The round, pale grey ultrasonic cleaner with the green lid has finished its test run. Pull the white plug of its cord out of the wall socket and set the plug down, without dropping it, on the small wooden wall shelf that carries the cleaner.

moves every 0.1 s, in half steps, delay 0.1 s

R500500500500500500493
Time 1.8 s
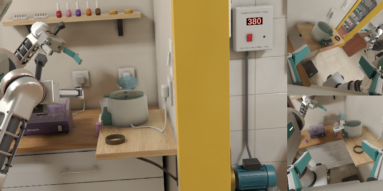C515 R428579564508532594600496493144e387626470 L413575708552535422434460437144e320611767

R500494502499504504500
R501484504498510509480
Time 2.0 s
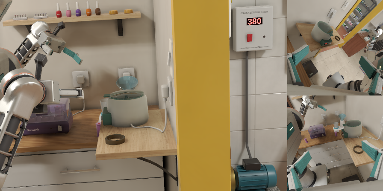C515 R428579564508532594600497492143e387626470 L413575708552535422434460437144e320611767

R500470510495520517500
R501458516493528524482
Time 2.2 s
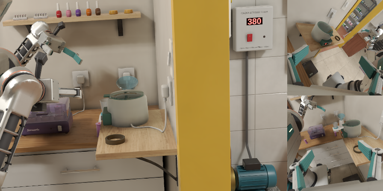C515 R428577564511534593599500488124e388624469 L413575708552535422434460437144e320611767

R505452524490532529500
R510452531490536529485
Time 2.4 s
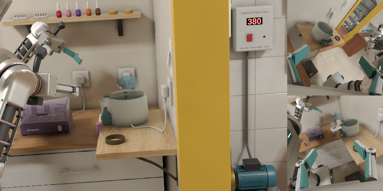C515 R429573566516538591598507480111e391618467 L413575708552535422434460437144e320611767

R514456540490536529500
R520460549489538527483
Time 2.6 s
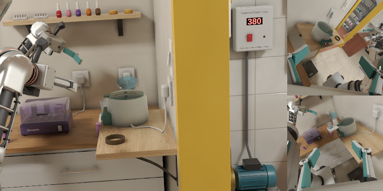C515 R430569569522542588594514470096e395610466 L413575708552535422434460437144e320611767

R526464556489540527500
R531468563489542525488
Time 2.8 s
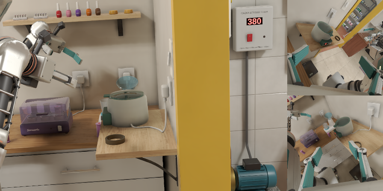C515 R432566573527547584589520459081e401601466 L413575708552535422434460437144e320611767

R537472572488542523500
R545478579486542521500
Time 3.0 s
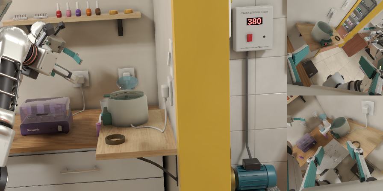C515 R434564578533552579582525449071e408592470 L413575708552535422434460437144e320611767

R554486585486542519500
R563494589485544517500
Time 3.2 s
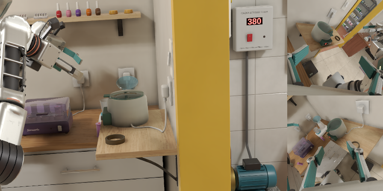C515 R438563585538557572574527439071e416583477 L413575708552535422434460437144e320611767

R574502591484544513500
R583510593484546510500e575406615
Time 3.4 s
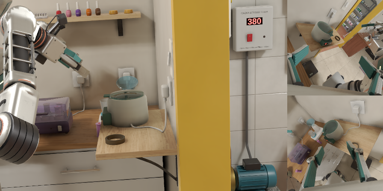C515 R444562592544562565565528429071e423575484 L413575708552535422434460437144e320611767

R592520591483546506500
R599530586482546502500
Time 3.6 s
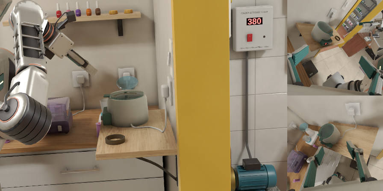C515 R451564599550566556555526421071e429568494 L413575708552535423434460437144e320611767

R608538576481546498500
R612544567480544494500
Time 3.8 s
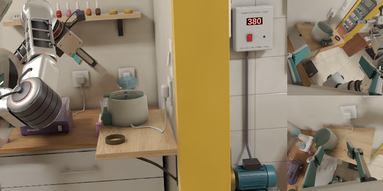C515 R459566606556569546544522413071e432562502 L413575708552535423434460437144e320611767

R618550557482544490500
R622554546481542486500e515446591
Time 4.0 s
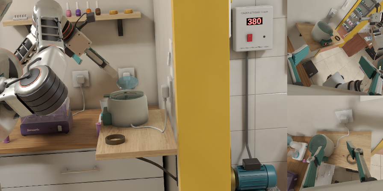C515 R469570610562570535534516407071e435558511 L413575708552535423434460437144e320611767

R623560534482542483500e504440579
R624560519483540479500e495432575
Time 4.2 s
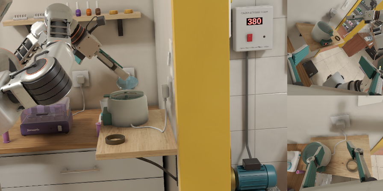C515 R478574614568570524523510403071e435553517 L413575708552535423434460437144e320611767

R614558509485536479500e492438571
R600554502486530480500e489442566
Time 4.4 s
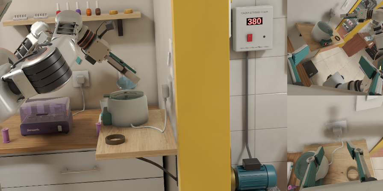C515 R488579615574566513513505401071e435548523 L413575708552535423434460437144e320611767

R573538497491522486500e489456547
R542522497494512491500e493476528
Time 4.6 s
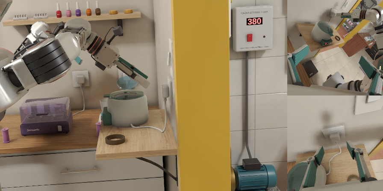C515 R495583615577563505505501400071e434543528 L413575708552535423434460437144e320611767

hold
hold
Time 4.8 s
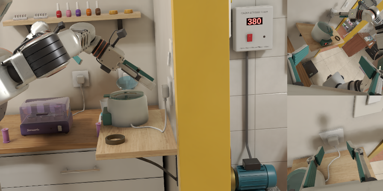C515 R497583614579562503503500400071e434542529 L413574708552535422434460437144e320611767

hold
hold
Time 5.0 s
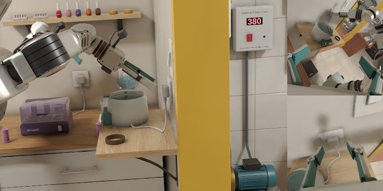C515 R497584614579562503503500400071e434542529 L413575708552535422434460437144e320611767

hold
hold
R528520507500500500491e503502514
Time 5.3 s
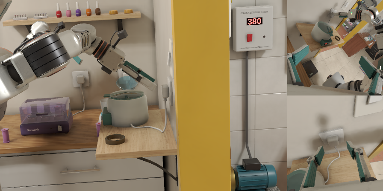C515 R497584614579562503503500400071e434542529 L413575708552535422434460437144e320611767

R553536511500500500485e508512521
R562544512e513522524
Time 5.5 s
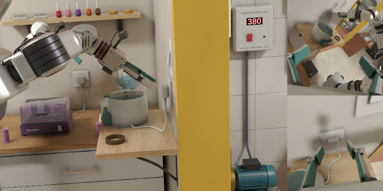C515 R501586615579562502503500400056e434543531 L413574708552535422434460437144e320611767

R553538508e513526516
R531522504e507516507
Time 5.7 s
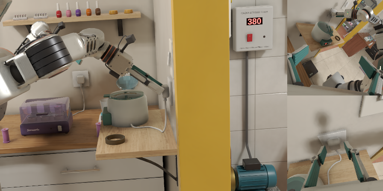C515 R506590616578562502503500400056e435545532 L413575708552535422434460437144e320611767

R515510501
hold
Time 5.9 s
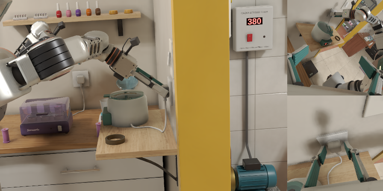C515 R507591616579562503503500400056e436546533 L413574708552535422434460437144e320611767

R502502500500500500460
R502502500500500500460
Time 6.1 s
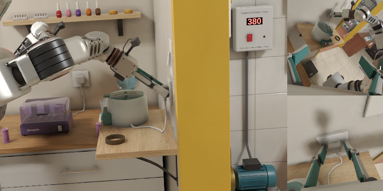C515 R507591616579562503503500400056e436546533 L413575708552535422434460437144e320611767

R500500498500500500460
R500500500500500500460
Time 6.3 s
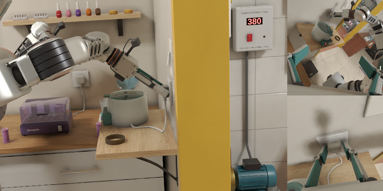C515 R507591616579562503503500400035e436546533 L413575708552535422434460437144e320611767

R500500500500500500490
R500500500500500500490
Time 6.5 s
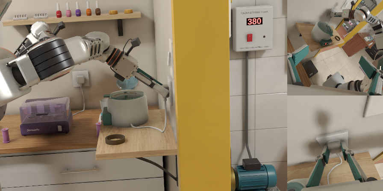C515 R507591616579562503503500400034e436546533 L413575708552535422434460437144e320611767

R498500500500500500490
R492500500
R482500500
R467500499
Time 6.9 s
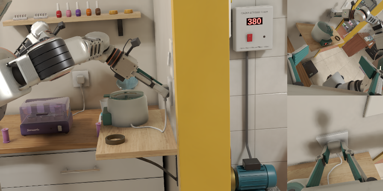C515 R507591616579561503503500400034e436546533 L413575708552535422434460437144e320611767

R451500498
R430498498
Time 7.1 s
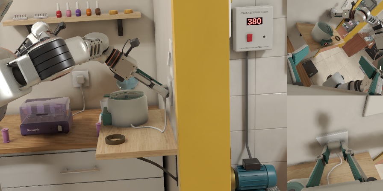C515 R505591616579561503503500400034e435545532 L413575708552535422434459437144e320611767

R426498497
R453500498
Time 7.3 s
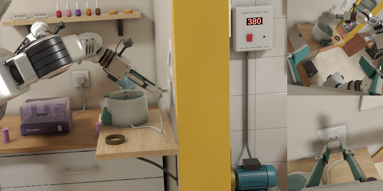C515 R498591616579561503504500400034e434543531 L413574708552535422434460437144e320611767

hold
R490500500500500500500
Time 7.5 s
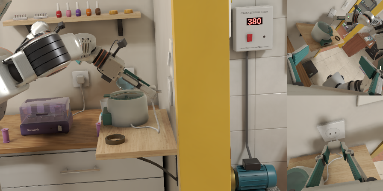C515 R496591616579562503503500400034e434542531 L413575708552535422434460437144e320611767

hold
hold
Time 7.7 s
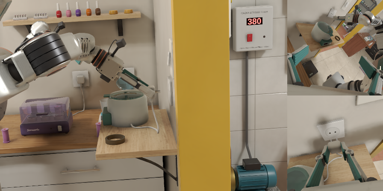C515 R495591616579561503503500400034e434542531 L413575708552535422434460437144e320611767

hold
R491522494506502511500
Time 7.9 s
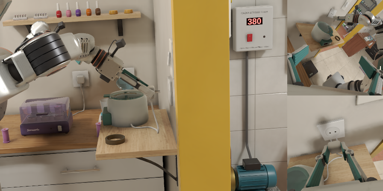C515 R495591616579561503503500400034e434542531 L413575708552535422434460437144e320611767

R479544486515506521500
R470564482521510530500
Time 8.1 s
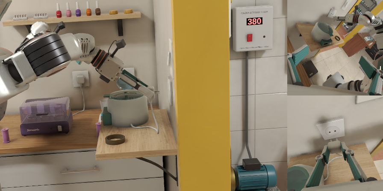C515 R494593615576565504502503400034e434544529 L413575708552535422434460437144e320611767

R467572480524514536500
R468574484527516539500
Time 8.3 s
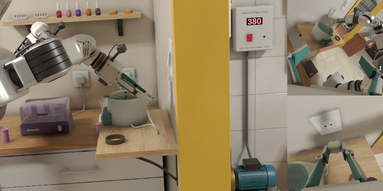C515 R491599613570571505498509400034e436548526 L413575708552535422434460437144e319611767

R469568488528518539500
R473562489528520537500
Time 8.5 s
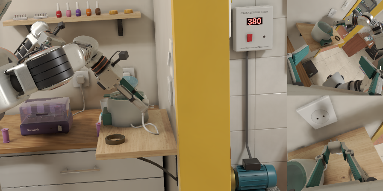C515 R489604612562578508492516402034e437553524 L413575708552535422434460437144e319611767

R478554492530522535500
R482546493529524533500
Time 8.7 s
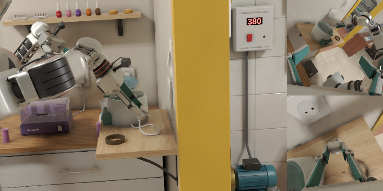C515 R487609612555583511484523404034e438557521 L413575708552535422434460437144e320611767

R488540490531526532500
R495534485533528530500
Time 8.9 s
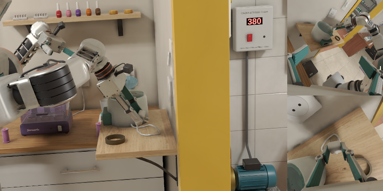C515 R485612611549586514475529408034e438562519 L413575708552535422434460437144e320611767

R503530477532530526500
R511528465533530522500
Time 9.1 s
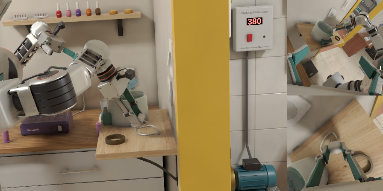C515 R485614610543588519466535413034e438566516 L413575708552535422434460437144e320611767

R519528453532532518500
R528530437533532514500
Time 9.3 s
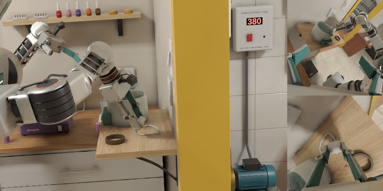C515 R486615606540589524457541420034e437571511 L413575708552535422434460437144e319611767

R536532425533532510500
R537530423527528505500
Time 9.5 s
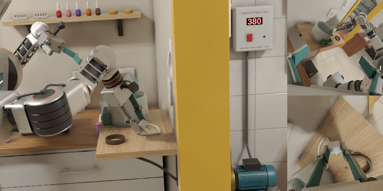C515 R488618601539587529448547428034e435577504 L413575708552535422434460437144e319611767

R533522432523524501500
R523514454
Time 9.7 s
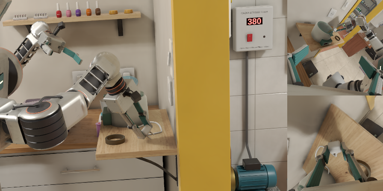C515 R491620595540585533443551436034e432581498 L413575708552535422434460437144e319611767

hold
R506504491
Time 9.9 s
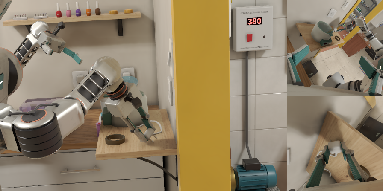C515 R492620593541584534441553439034e431583496 L413574708552535422434460437144e320611767

hold
hold
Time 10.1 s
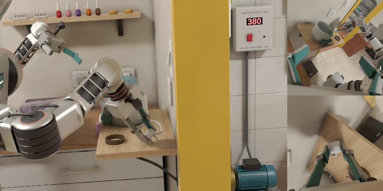C515 R493620592542584534441553439034e431583495 L413575708552535422434460437144e320611767

R502502498
R502502498498500500519
hold
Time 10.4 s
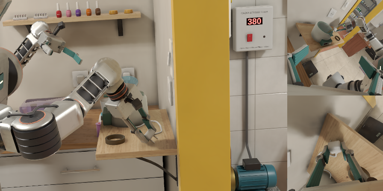C515 R493620592542584534441553439034e431583495 L413575708552535422434460437144e320611767

hold
hold
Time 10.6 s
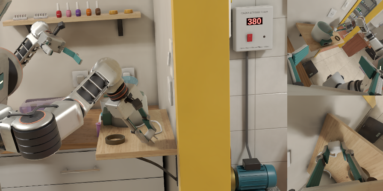C515 R493621592541585533441553439049e431583495 L413575708552535422434460437144e320611767

hold
hold
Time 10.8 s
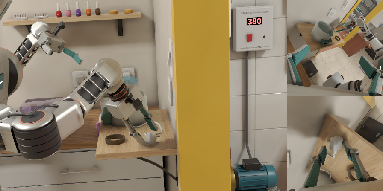C515 R493621592541585533441553439054e431583495 L413575708552535422434460437144e320611767

R498496500500500500510
R491482494
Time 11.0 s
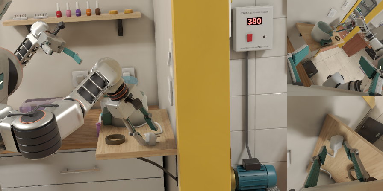C515 R493621592542585533441553439064e431583495 L413575708552535422434460437144e320611767

R481464488500500500509
R471440479497498496500
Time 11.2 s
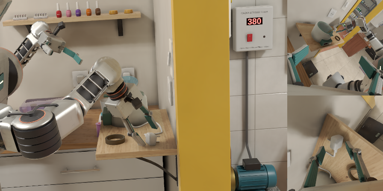C515 R492618591542585533441553439073e430582494 L413575708552535422434460437144e320611767

R463424477491494494504
R457412478485490489500
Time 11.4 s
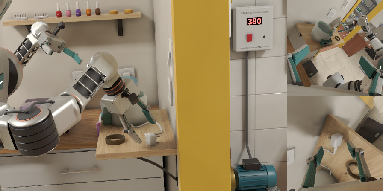C515 R489613589543584532443553438077e429578493 L413575708552535422434460437144e320611767

R455408479481488488500
R455412481479488486500
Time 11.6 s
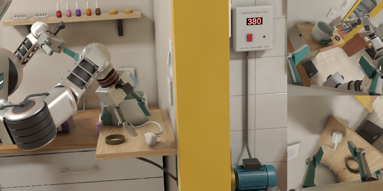C515 R485605588545584530447552433077e428573492 L413575708552535422434460437144e320611767

R462420483479488488500
R473446489
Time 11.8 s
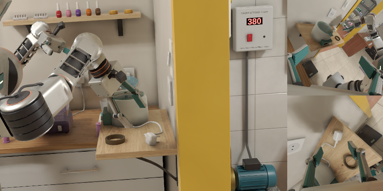C515 R482598586547584526451550429077e427567491 L413575708552535422434460437144e320611767

R485470495491494496503
R493490497
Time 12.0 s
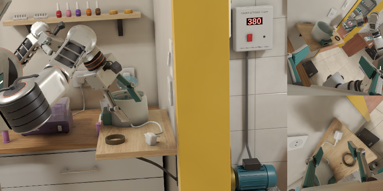C515 R480595585548584525453548426077e427564492 L413575708552535422434460437144e320611767

hold
R500500500500500500500
